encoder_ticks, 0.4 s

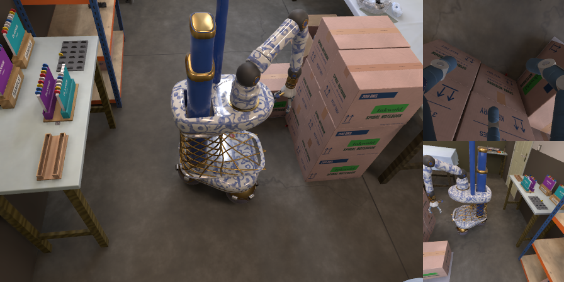R joints -36 55 -8 120 -127 -7 70, 378 172 493, 1 -1 -100, 0 100 -1, 100, tips 0 -62 147, 49 28 147, -48 28 147. Torso joints 340. Base. Camera -305 -1096 1915, 12 58 -80, 99 -12 6
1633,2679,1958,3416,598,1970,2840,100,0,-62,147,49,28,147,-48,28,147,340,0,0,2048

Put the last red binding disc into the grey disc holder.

1517,2736,1964,3328,620,2054,2926,69,0,-49,147,33,19,147,-32,18,147,339,0,0,2048
